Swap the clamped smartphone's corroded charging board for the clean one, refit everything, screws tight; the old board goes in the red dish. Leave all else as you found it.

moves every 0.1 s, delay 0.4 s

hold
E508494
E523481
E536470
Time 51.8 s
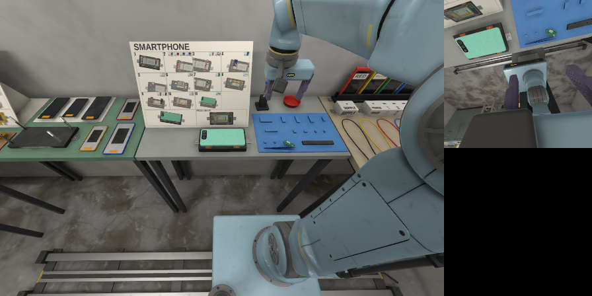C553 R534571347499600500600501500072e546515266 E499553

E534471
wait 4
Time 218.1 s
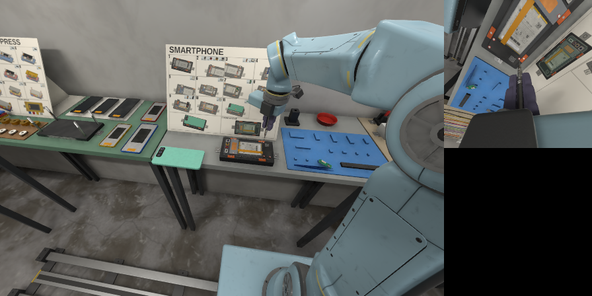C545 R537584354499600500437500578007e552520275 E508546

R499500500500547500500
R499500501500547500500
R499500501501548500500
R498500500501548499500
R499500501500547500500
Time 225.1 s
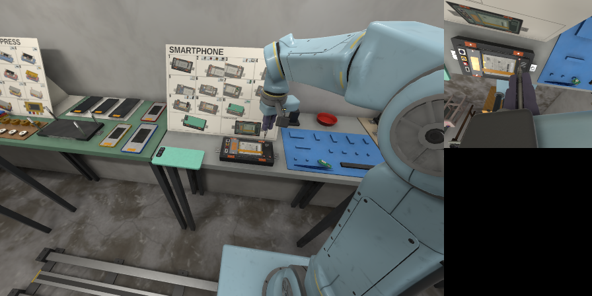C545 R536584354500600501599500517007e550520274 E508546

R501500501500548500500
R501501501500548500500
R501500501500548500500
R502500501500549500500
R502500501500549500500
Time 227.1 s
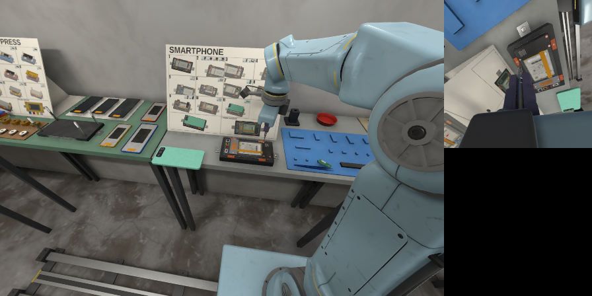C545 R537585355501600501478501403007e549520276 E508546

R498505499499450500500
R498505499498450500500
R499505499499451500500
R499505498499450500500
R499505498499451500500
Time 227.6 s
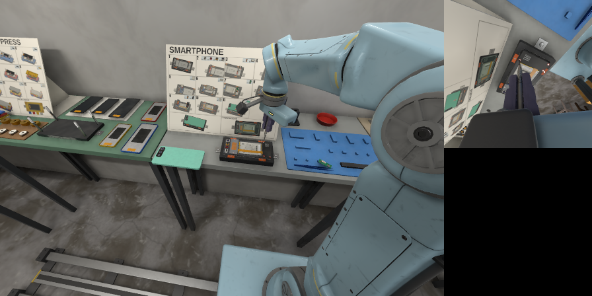C545 R536585355501600501566501425007e549520275 E508546

R500505498499450500500
R500505498499451500500
R500505498499450500500
R501505498499450500500
R502505499499451501500
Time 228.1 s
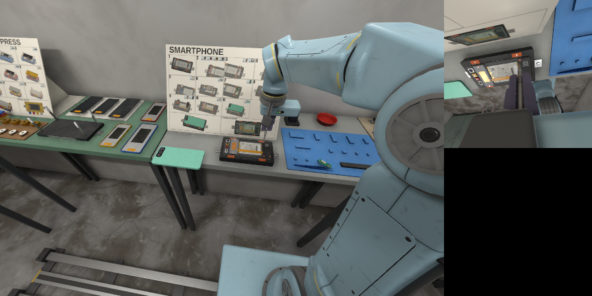C545 R536585354500600501600500507007e550520275 E508546

R501505499499450500500
R502505499499451500500
R502505499499451500500
R502505500499450500500e506501502
R502505500499450500500
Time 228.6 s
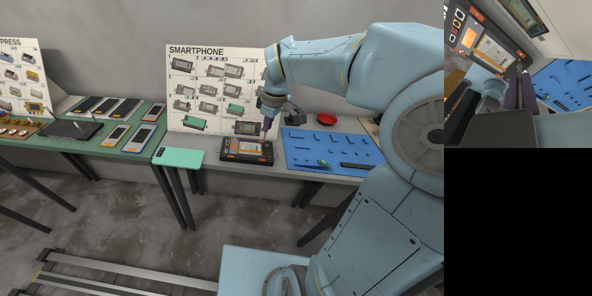C545 R536585354499600501554500584007e550520274 E508546

R502505500499450500500
R501504501499453500500
R501500501499468500500
R500496501
R500495500
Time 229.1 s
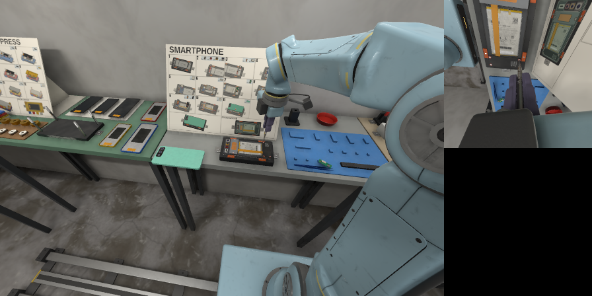C545 R537585354499600500474499597007e552520275 E508546

R500497500
hold
hold
R500501500500520500500
R500502499500541500500
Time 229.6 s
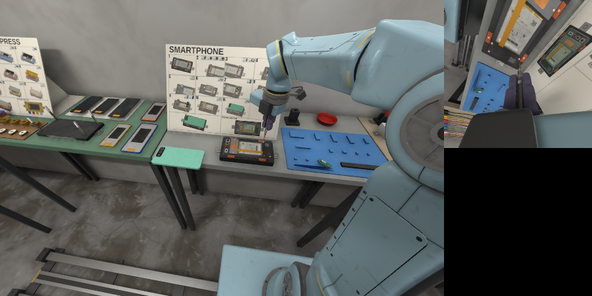C545 R537584354499600500441500581007e553520275 E508546

R499502499500548500500
R497501499501548499500
R498501500500549499500
R499500500500549500500
R499500501500548500500
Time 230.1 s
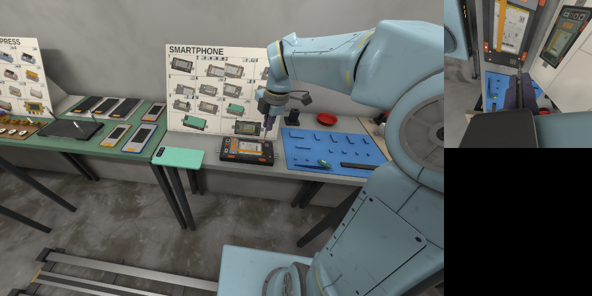C545 R537584354499600500485500599007e552520275 E508546

R498500500501549500500
R499501501500549500500
R500500501500549500500
R499500502500548499500
R499500502500548499500
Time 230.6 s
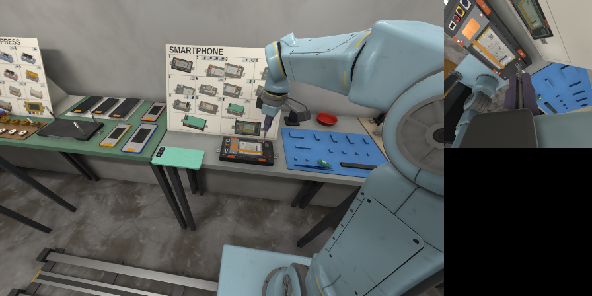C545 R536584354499600500563500577007e551520275 E508546

R499501502500549500500
R500500502500548500500
R500500501500548500500
R501500501501548500500
R501500500501548500500
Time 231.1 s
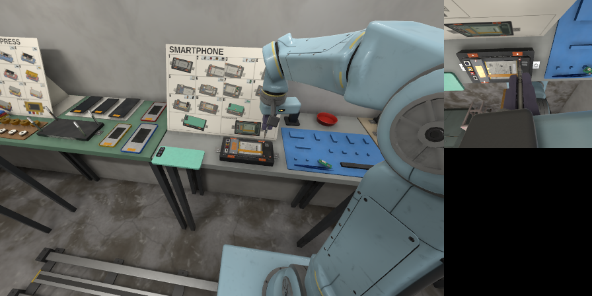C545 R536584354501600501600500495007e551520275 E508546

R502500501500548500500
R501500501500549500500
R501500501500550500500
R502500501500551500500
R502500501500551500500
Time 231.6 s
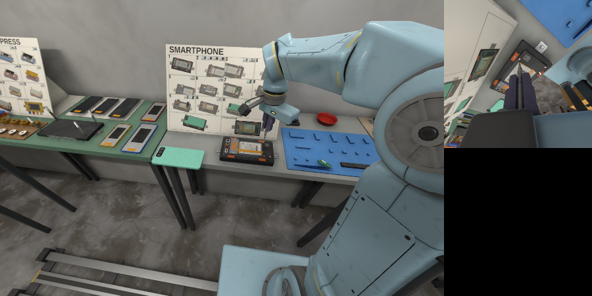C545 R536584355501600500549500413007e550520276 E508546

R502500499501551500500
R502500499501550500500
R501500498501550500500
R501500499500547500500
R500501499500528500500
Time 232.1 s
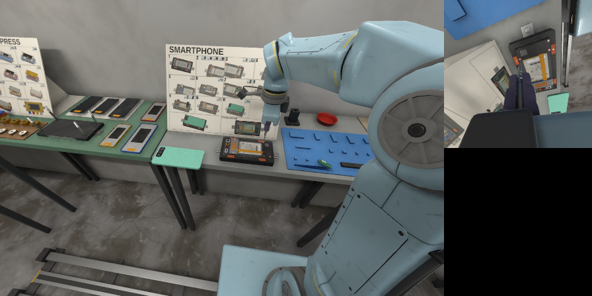C545 R537584355501600499466500406007e549520277 E508546

R500504501500504500500
R500505500500489500500
R500505500500482500500
R499505500500470500500
R499505501499457500500
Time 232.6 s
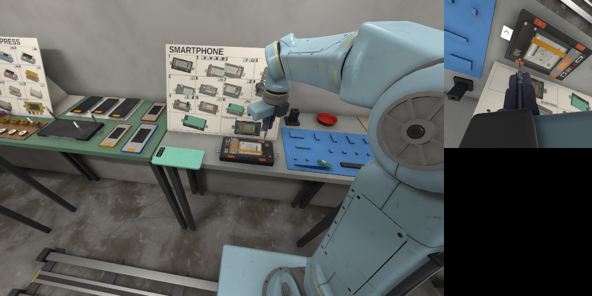C545 R537585355501600499413500451007e549520276 E508546

R499505501499451500500
R499505501499449500500
R499505501499449500500
R498505500499449499500
R498505499500450499500
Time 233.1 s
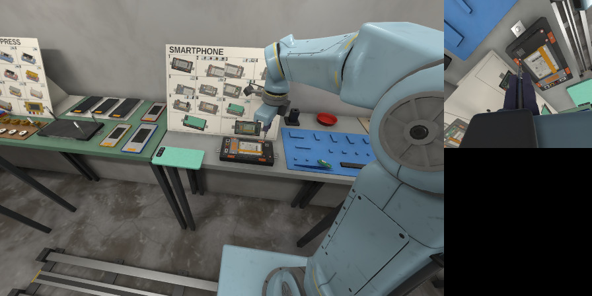C545 R537585355500600500451500413007e549520276 E508546

R499505499500450500500
R499505499499450500500
R499505499499451499500
R499505499499451499500
R500505499499451500500
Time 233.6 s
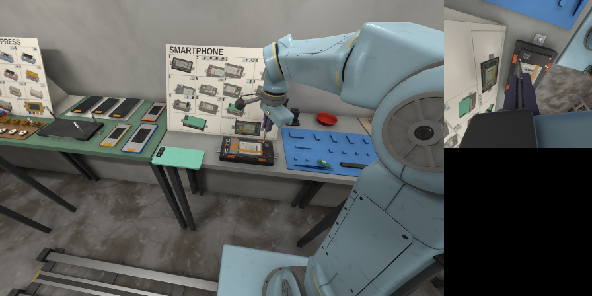C545 R536585355500600501550501413007e550520276 E508546

R500505499499450500500
R500505498500450500500
R500505499500451500500
R501505499500450500500
R501505499499450500500
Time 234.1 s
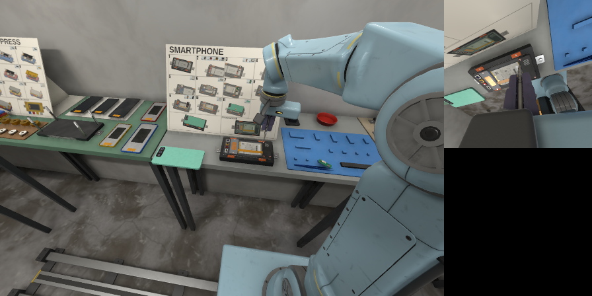C545 R536585354500600501599500488007e550520275 E508546

R501505499500451500500
R501505499500450500500
R502505500500450500500
R502505500499451500500
R502505501499450500500
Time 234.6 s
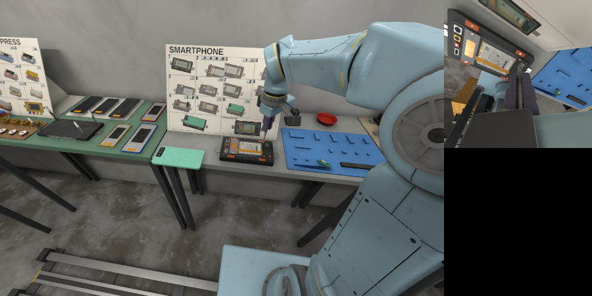C545 R536585354500600501576500565007e551520275 E508546

R501505500500450500500
R501504501500454500500
R502500501499472501500
R501495501499489500500
R500494500
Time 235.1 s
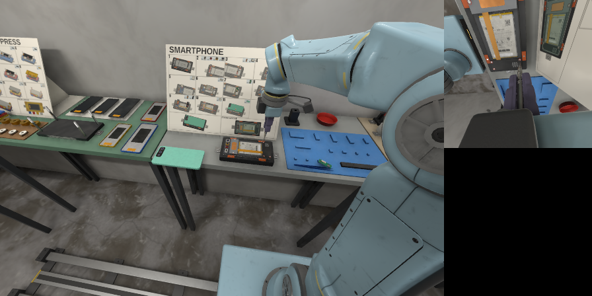C545 R537585353500600500484500599007e551520275 E508546

hold
hold
hold
R499502500500520500500
R499503500500541500500
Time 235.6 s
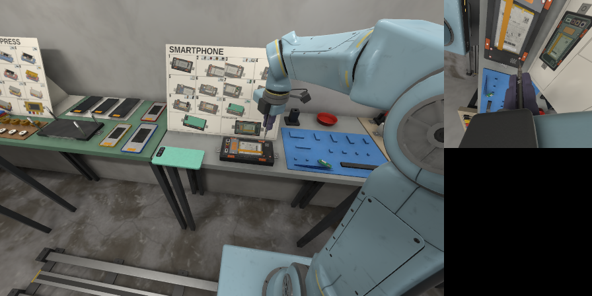C545 R537583353500600500459500591007e552520275 E508546

R498502500501548500500
R499501500501548500500
R499500500500547500500
R499500500500548500500
R499500501500548500500
R499500501500548500500
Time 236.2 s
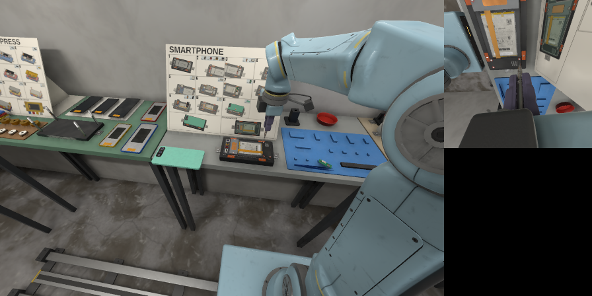C545 R537584354499600500508500600007e551520275 E508546

R498501502500548499500
R498500501500548499500
R500500502500548500500
R501500501501547500500
R500501502500548500500
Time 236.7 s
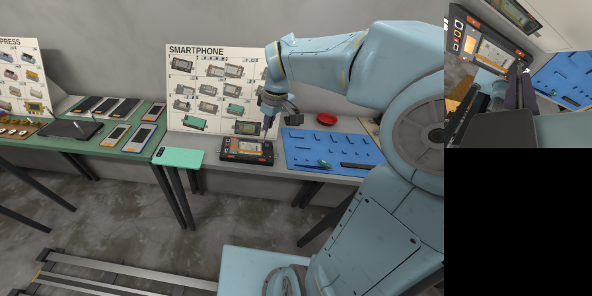C545 R536584354499600500583500555007e551520274 E508546

R500500501500548500500
R500500502500548500500
R501500501500549500500
R502501501500550500500
R502500501500550500500
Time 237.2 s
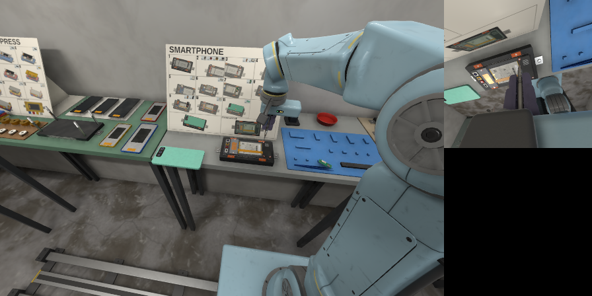C545 R536584355500600500591500459007e550520275 E508546

R501500501500550500500
R501500500500550500500
R502500499501550500500
R502500499501550500500
R501500499500550500500
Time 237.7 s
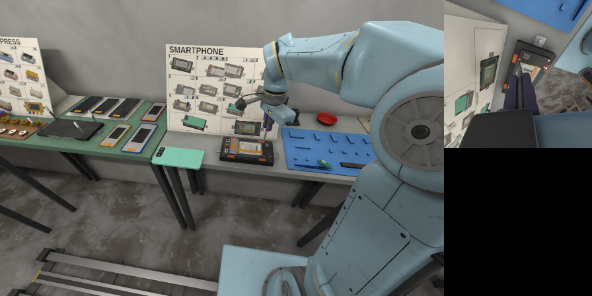C545 R536584355501600500530500405007e549520276 E508546

R502500499500550500500
R501500499500550500500
R501500498501544500500
R500502499501521500500
R500504500500499500500
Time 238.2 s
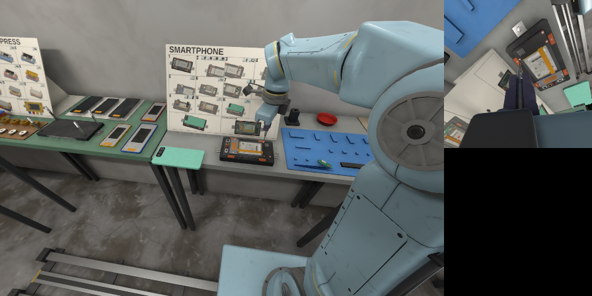C545 R537584355500600499432500427007e548520276 E508546

R500504501500487500500
R500505501500479500500
R499505501500466499500
R499505502499455499500e504501504
R499505502499449500500
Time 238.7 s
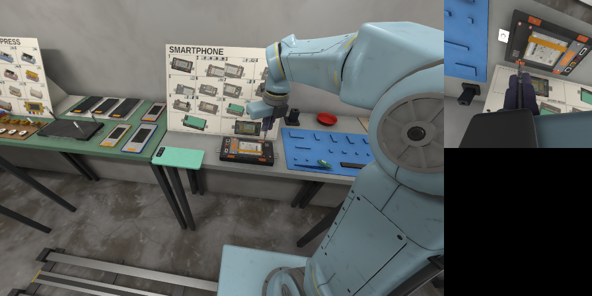C545 R538585355500600500408500461007e548520275 E508546

R499505502499448500500
R498505501500449499500
R499505501500449500500
R498505501499450500500
R499505500500451500500
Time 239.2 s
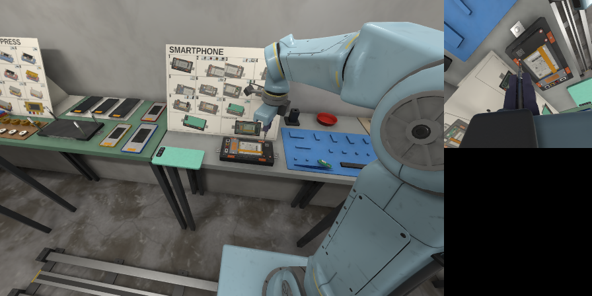C545 R537585355500600500450500413007e549520276 E508546

R499505500500450500500
R499505499500450500500
R498505499500450499500
R499505499500451500500
R499505499499451500500
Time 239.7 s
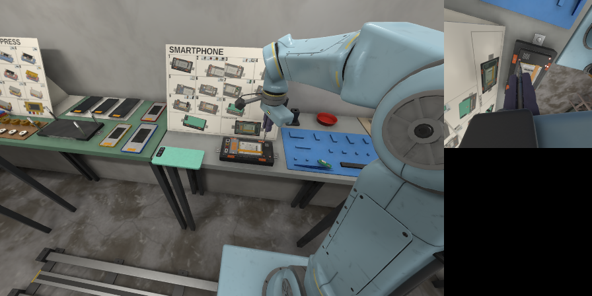C545 R536585355500600500540500408007e550520276 E508546

R500505499499450500500
R500505499500449500500
R500505498500451500500
R500505499500450500500
R501505499499451500500
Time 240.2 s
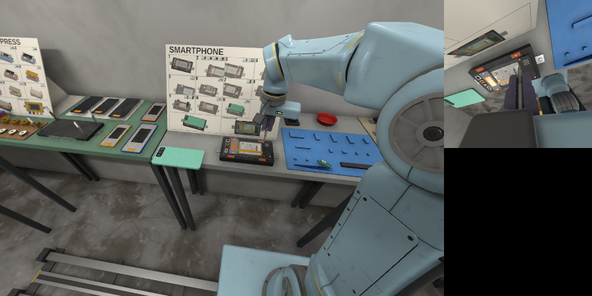C545 R536585354500600501599500486007e551520275 E508546

R502505499499451501500
R502505500499450501500
R501505500499451500500
R501505500500450500500
R501505500500450500500
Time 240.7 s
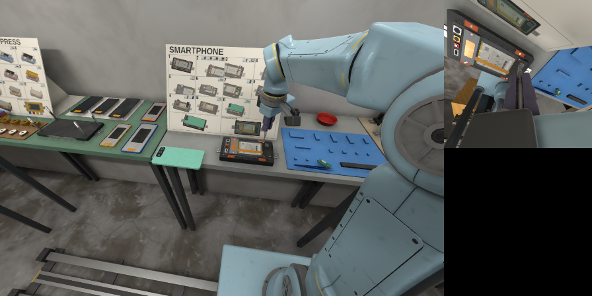C545 R536585354500600501570500571007e551520274 E508546

R501503501499458500500
R502498501499478501500
R501495500500493501500
hold
R500498500
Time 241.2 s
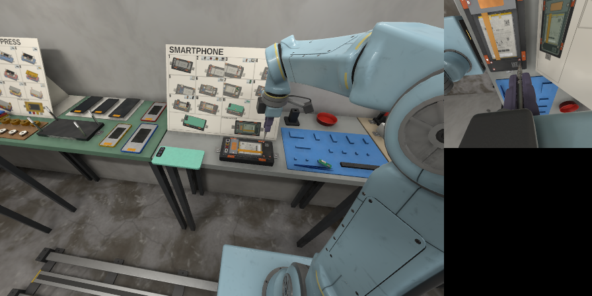C545 R537585354500600501494499600007e552520275 E508546

hold
hold
R499502500500520500500
R499503500500541500500
R498502500500547499500
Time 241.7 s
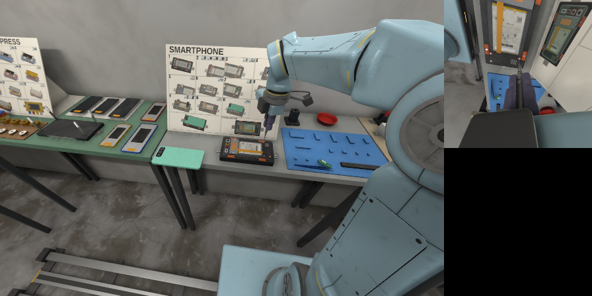C545 R537583353499600500474500597007e552520274 E508546

R498501500500547499500
R498500500500548500500
R498500500501548500500
R499500501500548499500
R499500501500548500500
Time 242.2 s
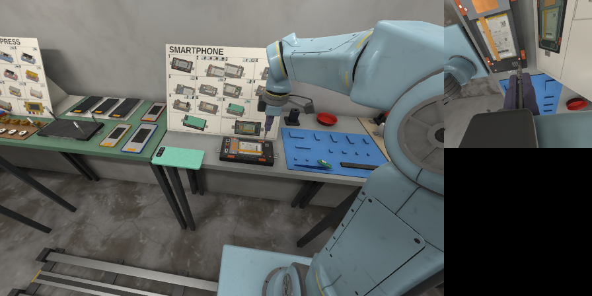C545 R537584353499600500531500595007e551520275 E508546

R500501502500547500500
R499500502500548500500
R500500502500548500500
R500500501500548500500
R500500501500549500500
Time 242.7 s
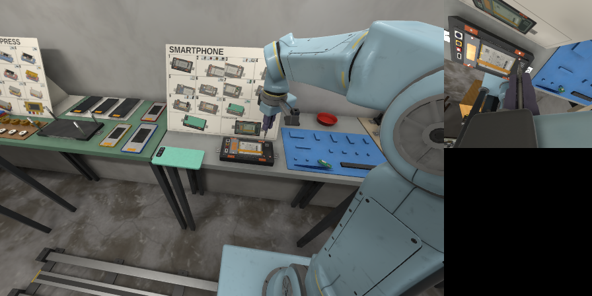C545 R536584354500600501594500534007e551520275 E508546

R500500502500550499500
R500500502500549499500
R501500501501550500500
R501500500501549500500
R502500500500550500500
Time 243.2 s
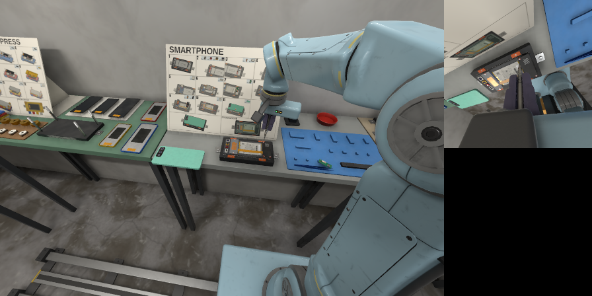C545 R536584355500600500584500446007e550520276 E508546

R502501501500549500500
R502500500501549500500
R501500499501549500500
R502500500500550500500
R502500500500550500500
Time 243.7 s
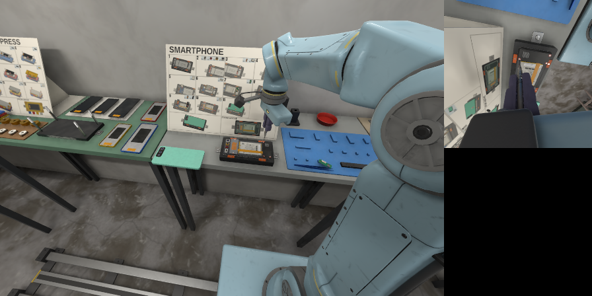C545 R536584355501600500505500400007e549520276 E508546

R501500499501549500500
R501500498501549500500
R501501498501542500500
R500502499500519500500
R500503500500497500500
